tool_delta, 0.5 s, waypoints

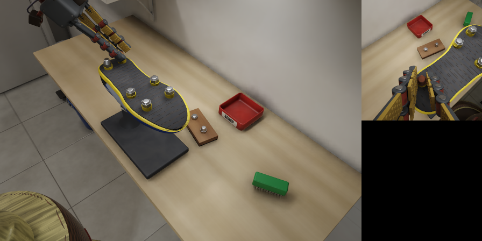R -152 386 562, 60 80 2, 4 0 -100, 17. Camera 632, 0 75 66, 100 1 0

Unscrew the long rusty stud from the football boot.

R502504501545499438495
